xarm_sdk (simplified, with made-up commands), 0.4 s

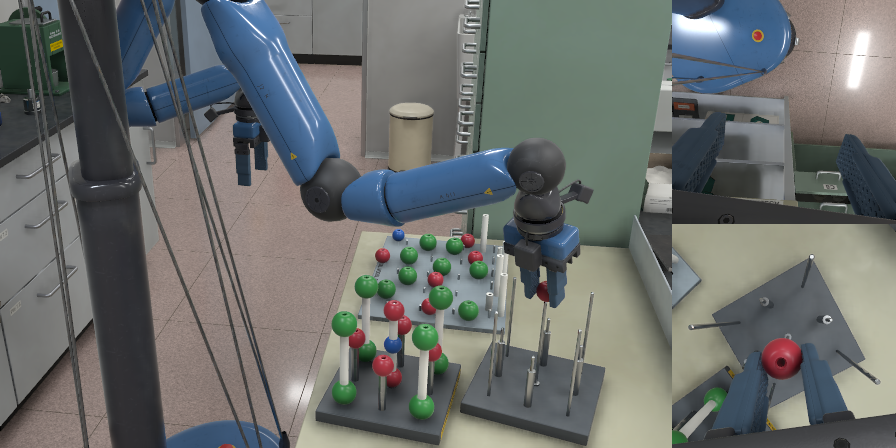R 484 -534 191, 25 14 -96, 49 -87 0, 30. L 196 216 148, 0 0 -100, 54 84 0, 94. Base. Camera -114 -1432 761, 27 87 -41, 96 -29 0
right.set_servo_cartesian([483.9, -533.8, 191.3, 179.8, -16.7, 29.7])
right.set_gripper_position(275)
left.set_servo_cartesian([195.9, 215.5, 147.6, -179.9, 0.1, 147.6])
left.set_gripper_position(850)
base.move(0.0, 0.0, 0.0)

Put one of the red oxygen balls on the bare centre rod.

right.set_servo_cartesian([483.9, -533.6, 167.6, 179.7, -16.7, 29.7])
right.set_gripper_position(225)
left.set_servo_cartesian([195.8, 215.7, 147.6, -179.9, 0.1, 147.6])
